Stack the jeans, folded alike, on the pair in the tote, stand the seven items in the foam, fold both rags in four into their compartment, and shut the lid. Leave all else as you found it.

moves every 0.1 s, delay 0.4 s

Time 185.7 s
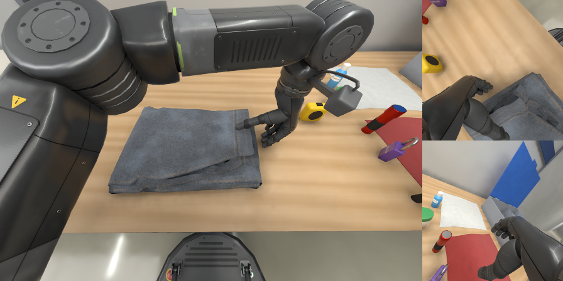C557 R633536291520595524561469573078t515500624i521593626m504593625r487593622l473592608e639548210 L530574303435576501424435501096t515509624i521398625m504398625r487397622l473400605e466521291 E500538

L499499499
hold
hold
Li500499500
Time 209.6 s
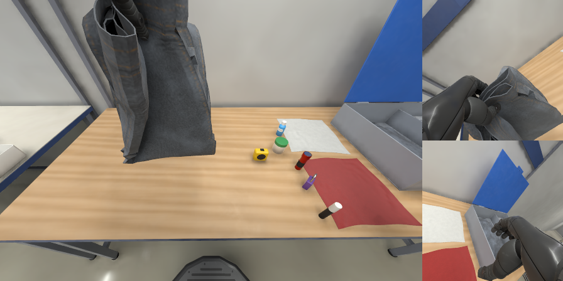C545 R634547317520595524562469572078t515500624i521593626m504593625r487593622l473592608e637550226 L473507321500598518499518402006t522456622i520433626m504439626r488444622l472443610e402502275 E500538

B503447500
B502445499
B503442499
B503440499
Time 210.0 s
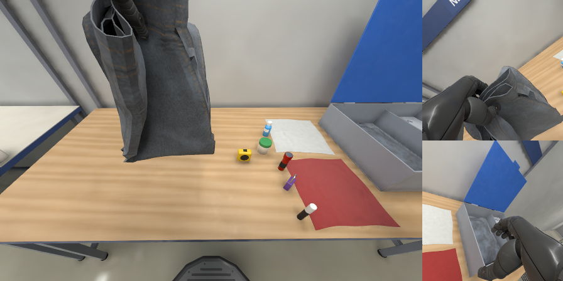C545 R634547317520595524562469572078t515500624i521593626m504593625r487593622l473592608e637550226 L473507321500598518499518402006t522456622i520433626m504439626r488444622l472443610e402502275 E500538

B503438500
B503436500
B503436500
B503435499
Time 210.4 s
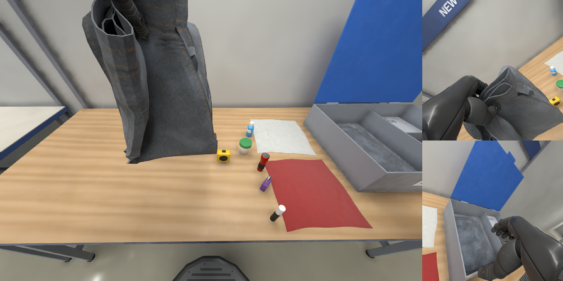C545 R634547317520595524562469572078t515500624i521593626m504593625r487593622l473592608e636550226 L473507321500598518499518402006t522456622i520433626m504439626r488444622l472443610e401502275 E500538

B503434499
B504431499
B504431500
B504430500
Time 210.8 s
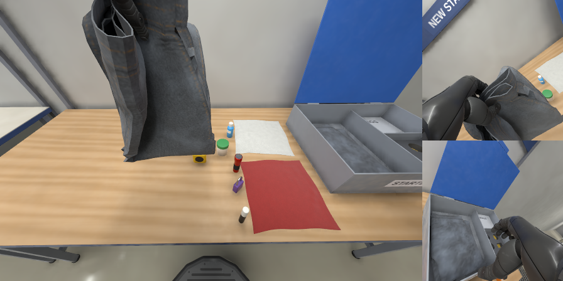C545 R634547317520595524562469572078t515500624i521593626m504593625r487593622l473592608e636550226 L473507321500598518499518402006t522456622i520433626m504439626r488444622l472443610e401502275 E500538

B503430499
B503430499
B503430499
B504431500
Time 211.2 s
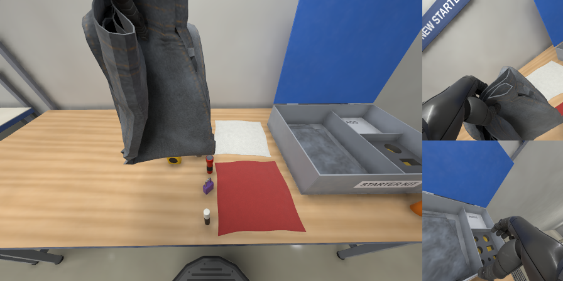C545 R634547317520595524562469572078t515500624i521593626m504593625r487593622l473592608e636550226 L473507321500598518499518402006t522456622i520433626m504439626r488444622l472443610e401502275 E500538

B504430500
B503431500
B503432499
B503433499
